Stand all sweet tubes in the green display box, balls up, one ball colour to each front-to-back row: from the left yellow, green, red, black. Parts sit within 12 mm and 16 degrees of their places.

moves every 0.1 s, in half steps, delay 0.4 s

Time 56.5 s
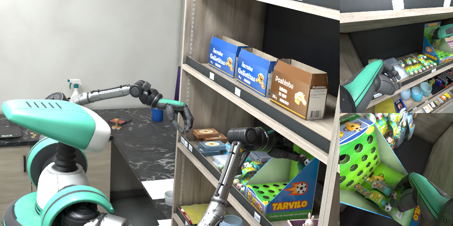C518 R603646618595531493504512599015t515526624i515568625m507543574r490540566l479539560e524681547 L522657699537580454407530478005t515463625i521443625m504443625r487443622l472440609e405655736

hold
hold
hold
hold
hold
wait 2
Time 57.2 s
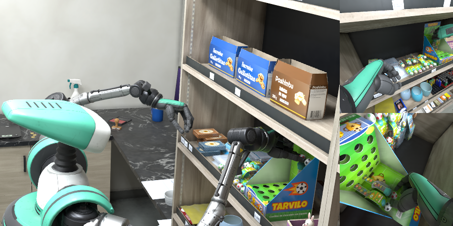C518 R603646618595531493504512599015t515526624i515568625m507543574r490540566l479539560e524681547 L522657699537580454407530478005t515463625i521443625m504443625r487443622l472440609e405655736

hold
hold
hold
hold
hold
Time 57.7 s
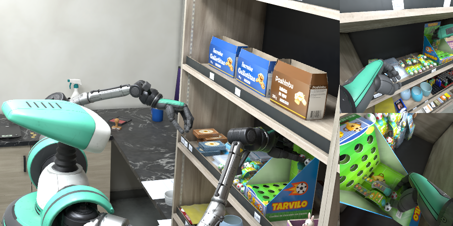C518 R603646618595531493504512599015t515526624i515568625m507543574r490540566l479539560e524681547 L522657699537580454407530478005t515463625i521443625m504443625r487443622l472440609e405655736

hold
hold
hold
hold
hold
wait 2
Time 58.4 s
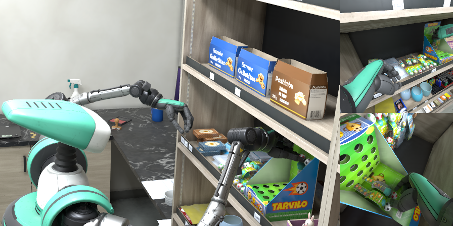C518 R603646618595531493504512599015t515526624i515568625m507543574r490540566l479539560e524681547 L522657699537580454407530478005t515463625i521443625m504443625r487443622l472440609e405655736

hold
hold
hold
hold
hold
hold
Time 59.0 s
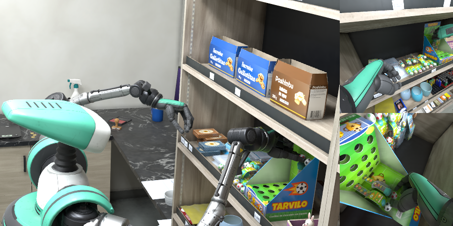C518 R603646618595531493504512599015t515526624i515568625m507543574r490540566l479539560e524681547 L522657699537580454407530478005t515463625i521443625m504443625r487443622l472440609e405655736

hold
hold
hold
hold
hold
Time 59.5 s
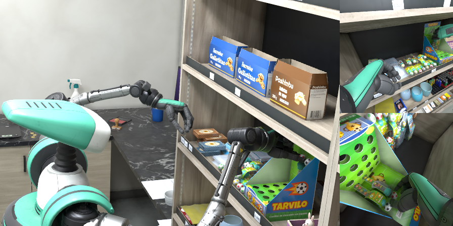C518 R603646618595531493504512599015t515526624i515568625m507543574r490540566l479539560e524681547 L522657699537580454407530478005t515463625i521443625m504443625r487443622l472440609e405655736

hold
hold
hold
R491496500498500496500
R480494501499498494500
